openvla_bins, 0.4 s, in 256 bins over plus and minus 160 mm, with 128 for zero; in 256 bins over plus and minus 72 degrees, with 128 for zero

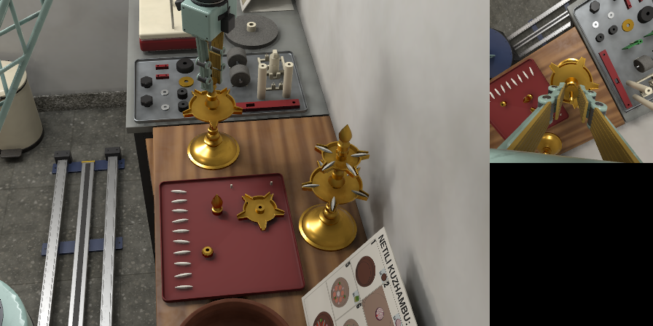R -86 -217 1576, -2 68 74, 52 -62 59, 28. Camera 1283, 2 -68 -74

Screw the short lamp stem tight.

128 128 128 127 171 175 34
